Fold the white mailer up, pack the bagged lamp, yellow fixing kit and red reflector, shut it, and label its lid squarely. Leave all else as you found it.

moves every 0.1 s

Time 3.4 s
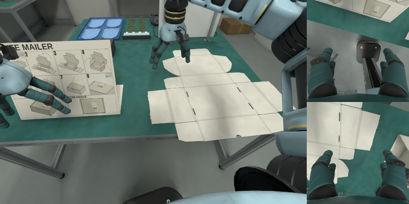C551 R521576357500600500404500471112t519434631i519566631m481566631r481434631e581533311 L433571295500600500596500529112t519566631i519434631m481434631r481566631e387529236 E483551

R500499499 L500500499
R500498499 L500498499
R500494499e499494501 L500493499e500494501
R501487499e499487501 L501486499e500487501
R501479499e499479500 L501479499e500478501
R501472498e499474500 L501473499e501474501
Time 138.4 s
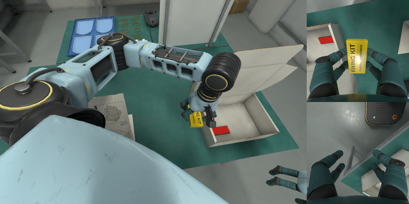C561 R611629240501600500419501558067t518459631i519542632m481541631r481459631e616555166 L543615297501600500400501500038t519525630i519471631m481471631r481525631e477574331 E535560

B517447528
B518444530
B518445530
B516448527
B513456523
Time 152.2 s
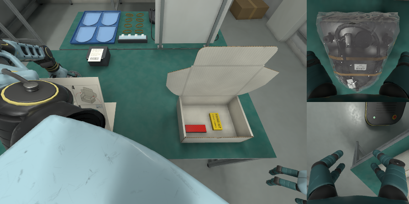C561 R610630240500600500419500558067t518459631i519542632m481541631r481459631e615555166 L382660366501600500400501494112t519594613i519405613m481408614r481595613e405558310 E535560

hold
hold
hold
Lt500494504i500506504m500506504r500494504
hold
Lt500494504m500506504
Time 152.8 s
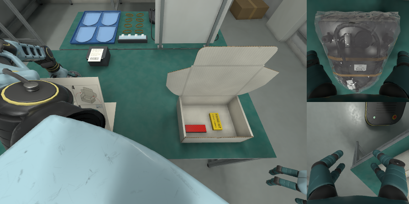C561 R610630240500600500419500558067t518459631i519542632m481541631r481459631e615555166 L381660366500600500400500494112t519588617i519410616m481412617r481590616e405559310 E535560

Lt500494503i500504502m500506503r500496502
Lt500494503i500506503m500506503r500494503
Lt500495503i500506503m500505503r500494503
Lt500494504i500505503m500506504r500495503
Lt500495504i500506504m500506504r500494504
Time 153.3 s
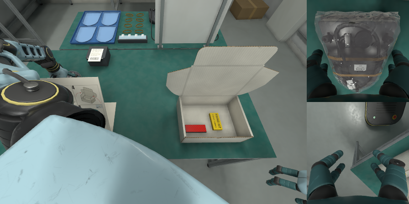C561 R610630240500600500419500558067t518459631i519542632m481541631r481459631e615555166 L381660366500600500400500494112t519580622i519418621m481420622r481582621e405559310 E535560

Lt500495503i500506504r500494504
Lt500495503m500504503
Lt500495503i500505503m500504503r500495503
Li500504503m500504503r500496503
Lt500497502i500504503m500505503r500496503
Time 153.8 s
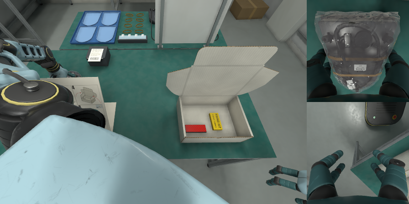C561 R610630240500600500419500558067t518459631i519542632m481541631r481459631e615555166 L381660366500600500400500494112t519572627i519425626m481426627r481575626e405559310 E535560

Lt500501500i500504503m500505503r500496503
Li500502501m500505503r500495503
Li500500499m500501500r500495503
L500500499r500494503
Lt500494503i500508504m500509504r500492503
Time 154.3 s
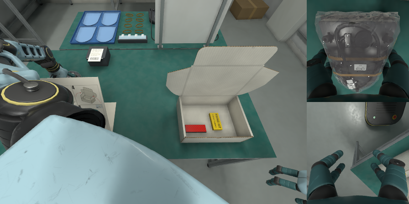C561 R610630240500600500419500558067t518459631i519542632m481541631r481459631e615555166 L381660366500600500400500494112t519573627i519427626m481429628r481569629e405559310 E535560

Lt500483506i500524508m500526508r500477506
Lt500473507i500540509m500542508r500460506
Lt500472506i500543507m500546506r500455505
Li500543507
Lm500546506
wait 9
L502486499
L505470499
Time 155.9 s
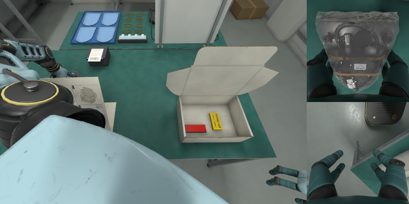C561 R610630240500600500419500558067t518459631i519542632m481541631r481459631e615555166 L382659366500600500400500494112t519568629i519430628m481432630r481566630e405558310 E535560

L514456500
L525451501
L536450502m500546505r500455504
L541452504500499500500e489488479
L544455504500497500500
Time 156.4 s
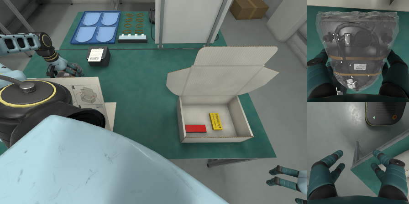C561 R611630240500600500419500558067t518459631i519542632m481541631r481459631e615555166 L391642367499600500400499493112t519568629i519430628m481432630r481566630e398550300 E535560

L545457505500495499500i500542507m500545506r500456505
L546459504500493499500
L547459504500492499500
L548460504500491499500r500455505
L549460504500491499500
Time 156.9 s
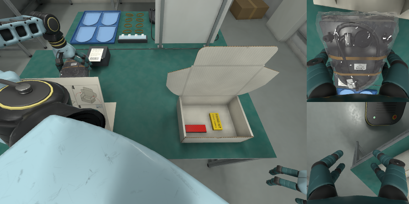C561 R610629240500600500419500558067t518459631i519542632m481541631r481459631e615555166 L409626369499600500401500484112t519568629i519430629m481432630r481566630e397548297 E535560

L549460503500490499500
L549461503500490500500
L549462501500490500500
L550463499499489499500
L551464495499489499500
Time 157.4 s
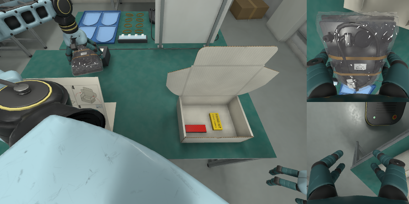C561 R610629240500600500419500558067t518459631i519542632m481541631r481459631e615555166 L428611370499600501404499470112t519568629i519430629m481432630r481566630e398548300 E535560

L551465492499488499500
L551467488500488500500
L551468486500488500500
L552470482500488499500i500541507r500454505
L552472479500488499500
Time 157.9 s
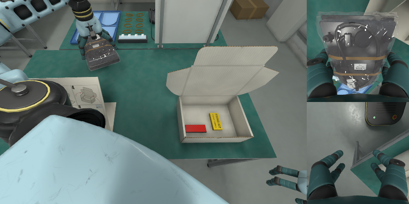C561 R610629240500600500419500558067t518459631i519542632m481541631r481459631e615555166 L449598366499600500411499455112t519568629i519430629m481432630r481566630e402550306 E535560

L551475475500487499500
L550477472500487499500
L549479468499487499500
L548481466499487499500
L547483463499487500500
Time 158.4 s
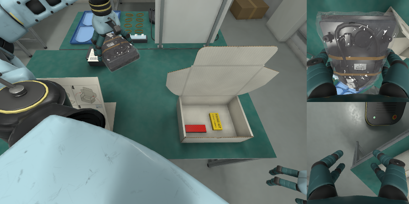C561 R610630240500600500419500558067t518459631i519542632m481541631r481459631e615555166 L468589355500600501421500439112t519568629i519430628m481432630r481566630e407551313 E535560

L546485461499486500500
Re500499500 L545487459500486500500e522501522
L542489460499487499500
L530492470499491499500
L517495482
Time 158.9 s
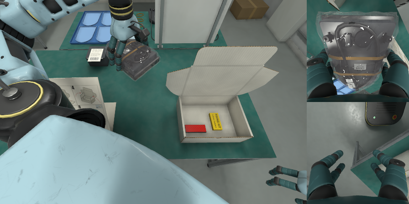C561 R610630240500600500419500558067t518459631i519542632m481541631r481459631e615555166 L485585341499600501433500425112t519568629i519430628m481432630r481566630e415552321 E535560

hold
hold
hold
Li500540507m500544506r500454504
hold
L502498496
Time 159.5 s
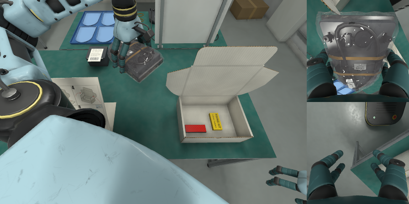C561 R610630240500600500419500558067t518459631i519542632m481541631r481459631e615555166 L487584339500600500434500425112t519568629i519430628m481432630r481566630e416552322 E535560

L512497485500496500500
L524495471500492500500
L533494460500488500500
L538494454500487500500
L538495452500486500500
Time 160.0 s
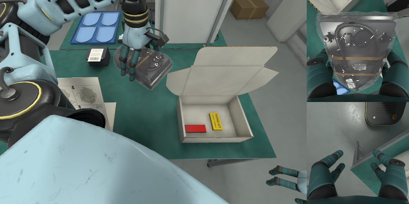C561 R610630240500600500419500558067t518459631i519542632m481541631r481459631e615555166 L496583329499600500443500418112t519568629i519430628m481432630r481566630e424553327 E535560

Re500500500 L538497451500486499500e544497521
L537498451500487499500i500539507r500453504e546490518
L538499452500487499500e550486516
L539500453500487500500e555486514
L540501454499487500500e557487511
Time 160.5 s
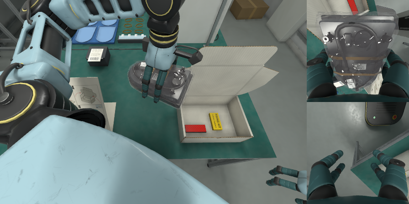C561 R610630240500600500419500558067t518459631i519542632m481541631r481459631e615555166 L511583310499600501459500409112t519568629i519430628m481432630r481566630e443549335 E535560

L542502456499488499500e560491507
L543504457499488499500e561493503
L544506460500489499500
L546509462500489499500
L548513467500489499500
